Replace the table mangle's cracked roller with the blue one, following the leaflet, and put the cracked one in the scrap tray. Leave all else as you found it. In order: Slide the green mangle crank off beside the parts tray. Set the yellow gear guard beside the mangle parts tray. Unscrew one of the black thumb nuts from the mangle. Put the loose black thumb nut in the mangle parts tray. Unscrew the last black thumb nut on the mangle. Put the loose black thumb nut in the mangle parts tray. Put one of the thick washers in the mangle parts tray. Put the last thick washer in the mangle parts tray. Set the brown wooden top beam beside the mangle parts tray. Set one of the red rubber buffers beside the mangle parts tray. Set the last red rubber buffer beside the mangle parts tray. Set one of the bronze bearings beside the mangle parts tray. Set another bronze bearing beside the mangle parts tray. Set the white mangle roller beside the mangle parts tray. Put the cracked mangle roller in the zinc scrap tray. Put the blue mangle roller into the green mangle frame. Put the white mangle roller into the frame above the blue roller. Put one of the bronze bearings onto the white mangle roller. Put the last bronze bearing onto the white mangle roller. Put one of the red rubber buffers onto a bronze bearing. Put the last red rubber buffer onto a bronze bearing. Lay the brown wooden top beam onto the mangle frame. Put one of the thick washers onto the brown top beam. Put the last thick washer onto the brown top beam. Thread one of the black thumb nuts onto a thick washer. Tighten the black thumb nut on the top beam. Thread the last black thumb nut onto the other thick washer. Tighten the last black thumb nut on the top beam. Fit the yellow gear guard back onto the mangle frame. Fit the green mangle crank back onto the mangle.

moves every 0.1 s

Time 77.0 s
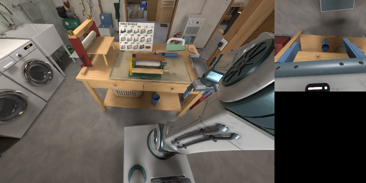C554 R587618327500600499400500493110e540517265

hold
R500497500
R500491500e500491500
R500483500e500482501
R500477500e500477500
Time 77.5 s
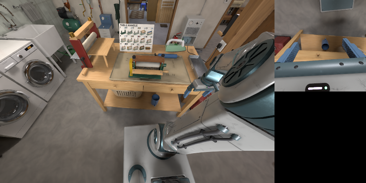C554 R587617327500600499400500493110e540518265

R500473500e500478497
R500473500e500478497
R500477500e500478500
R500479500e500478501
R500480500e500478501
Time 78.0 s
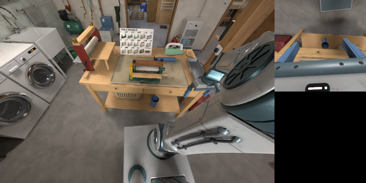C554 R587616327500600499400500493110e540518264

R500484500e500478504
Re500486504
hold
hold
hold
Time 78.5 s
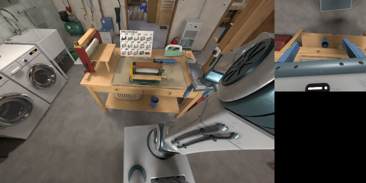C554 R587618327500600499400500493110e540517265

hold
R500499500
B506500498
B516500495
B530500490
B542499486
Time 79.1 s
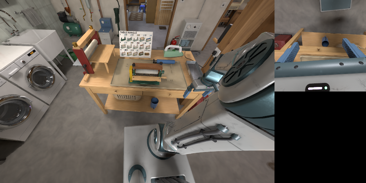C554 R587617327500600500400500493110e540517265

B552499482
B559499481
B564499480
B567499478
B566499478
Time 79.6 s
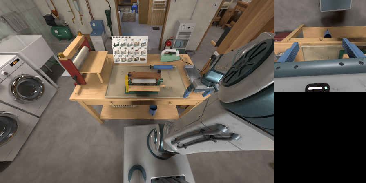C554 R587618327500600499400500493110e540517265

B563499479
B557499481
B549499484
B538499488
B526500492
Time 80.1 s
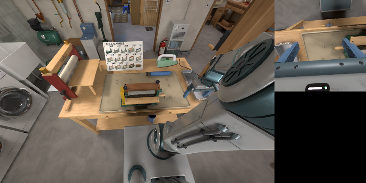C554 R587618327500600499400500493110e540517266

B513500497
hold
hold
hold
hold
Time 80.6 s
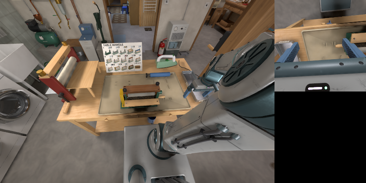C554 R587618327500600499400500493110e540517265

hold
hold
R494507509505490501500
R488514519510479502500
R483519526514471503500
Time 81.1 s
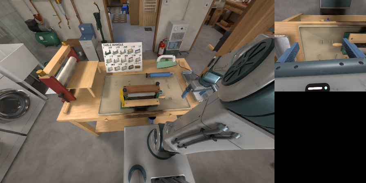C554 R584620330498600506402499479110e540517266

R481520528516468505500
R479521529516466508500
R478521529515466509460
R478521529514466511460
R477520528512466513460
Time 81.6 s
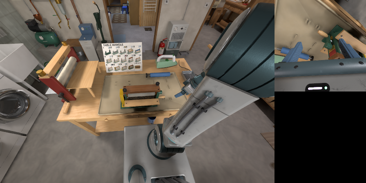C554 R573631345474594524431499427077e542518284

R477520527510466514471
R477520525509466515500
R477520523507467516500
R478519522505467517500
R480517519503471515500
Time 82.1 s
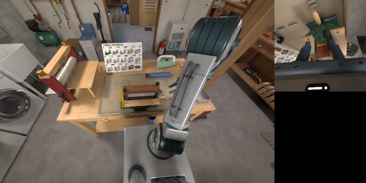C554 R561642357439579508485499401048e549530317

R485514514501477512500
R491508507500487507500
R497502502500495503500
hold
hold
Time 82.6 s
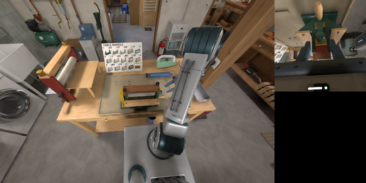C554 R557645361430571494508500400048e553538327

R492508499
R483516498500500500500
R479519498
R480518498
R484515498
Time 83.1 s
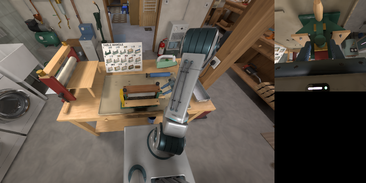C554 R550652360429571494508500400048e551540329

R489511499
R494506500
hold
hold
R501500500500500500460
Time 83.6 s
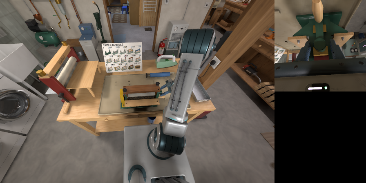C554 R546656360430571494508500400048e551541331

R501500500500500500460
R500500500500500500460
R500500500500500500490
R501500500500500500490
R504500500500500500490
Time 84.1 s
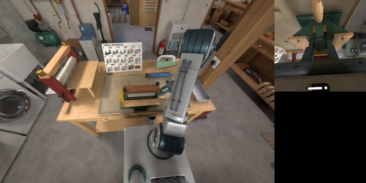C554 R547656360429571494508500400029e551541331

R507500500
R513500501
R518500501
R518499501
R516499501
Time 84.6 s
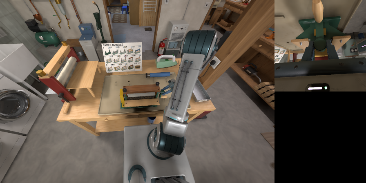C554 R552656360429571494508500400029e554542331

R511500501
hold
hold
hold
hold
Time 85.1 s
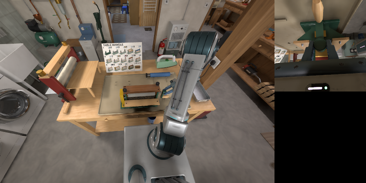C554 R555656361429571494508500400029e555543332

hold
R512493501e501500500
R523488502500500499500
R528490505500501495500
R524496508498502490500
